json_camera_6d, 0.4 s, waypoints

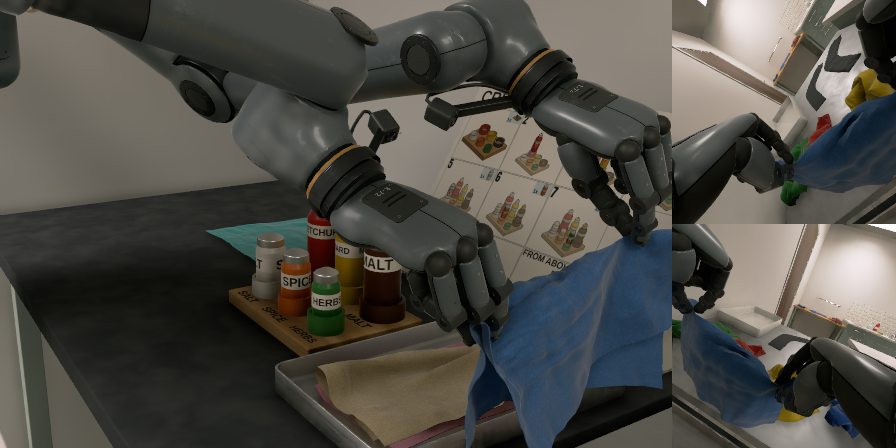R 108 81 597, 39 88 26, 58 -1 -81, 0, tips 16 41 122, 24 53 123, 6 45 63, -14 43 56. L 260 2 671, 42 88 25, -50 -1 87, 0, tips 16 -39 122, 24 -54 123, 6 -45 63, -14 -43 56. Base. Camera 390, 1 -96 -28
{"right": {"position": [0.108, 0.081, 0.597], "rotation": [0.715, -0.467, 0.520, 0.581, -0.014, -0.813], "gripper": 0.000, "thumb": [0.016, 0.041, 0.122], "index": [0.024, 0.053, 0.123], "middle": [0.006, 0.045, 0.063], "ring": [-0.014, 0.043, 0.056]}, "left": {"position": [0.260, 0.002, 0.671], "rotation": [-0.760, 0.483, -0.435, -0.500, -0.008, 0.866], "gripper": 0.000, "thumb": [0.016, -0.039, 0.122], "index": [0.024, -0.054, 0.123], "middle": [0.006, -0.045, 0.063], "ring": [-0.014, -0.043, 0.056]}, "base": [0.000, 0.000, 0.000]}

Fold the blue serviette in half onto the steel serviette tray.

{"right": {"position": [0.103, 0.107, 0.613], "rotation": [0.716, -0.472, 0.514, 0.581, -0.004, -0.814], "gripper": 0.000, "thumb": [0.019, 0.056, 0.116], "index": [0.023, 0.040, 0.117], "middle": [0.006, 0.045, 0.063], "ring": [-0.013, 0.043, 0.056]}, "left": {"position": [0.254, 0.028, 0.687], "rotation": [-0.762, 0.486, -0.429, -0.501, -0.021, 0.865], "gripper": 0.000, "thumb": [0.017, -0.045, 0.120], "index": [0.023, -0.049, 0.121], "middle": [0.006, -0.044, 0.064], "ring": [-0.013, -0.042, 0.057]}, "base": [0.000, 0.000, 0.000]}
